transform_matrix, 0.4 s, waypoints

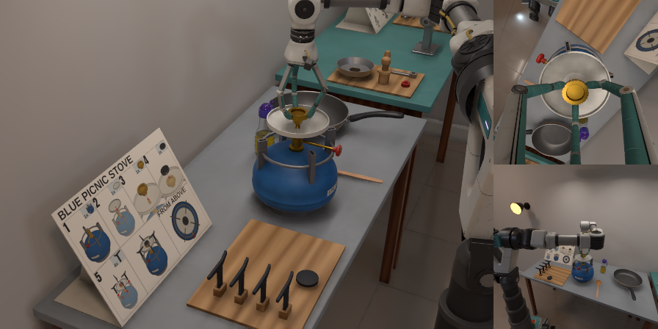R 401 -520 286, 0 0 -100, 97 -22 0, 49, tips 0 -31 198, 26 15 199, -29 16 199. Base. Camera 309 1016 1089, 12 -84 -53, -99 -15 1
matrix: 0.224 0.975 -0.001 0.401 0.975 -0.224 0.002 -0.520 0.002 -0.001 -1.000 0.286; gripper: 0.049; thumb: 0.000 -0.031 0.198; index: 0.026 0.015 0.199; middle: -0.029 0.016 0.199
base: 0.000 0.000 0.000

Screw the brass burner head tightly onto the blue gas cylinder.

matrix: 0.224 0.975 -0.002 0.401 0.975 -0.224 0.002 -0.521 0.002 -0.002 -1.000 0.276; gripper: 0.035; thumb: 0.000 -0.013 0.194; index: 0.004 0.003 0.192; middle: -0.004 -0.002 0.190
